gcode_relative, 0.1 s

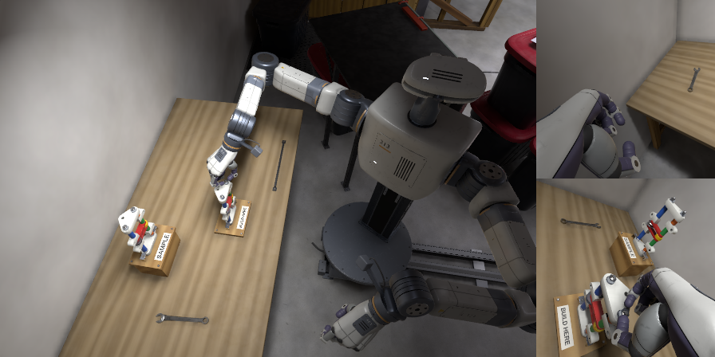R 498 -394 197, 3 5 -100, 99 -16 2, 6, tips 19 32 106, 18 61 108, 7 44 75, -10 40 67, -22 40 60. L 632 138 278, 2 -36 -93, -100 4 -4, 14, tips 17 -26 107, 17 -68 108, 6 -43 74, -10 -40 66, -22 -39 60. Base. Camera 840 169 1157, -39 -40 -83, -68 73 -4

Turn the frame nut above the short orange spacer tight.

T1 G91 G1 X0.0 Y0.0 Z0.0 A0.0 B0.0 C0.0 S4.9
T1 M100 (thumb) -4.5 1.1 0.3
T1 M100 (index) 3.3 -1.8 -0.1
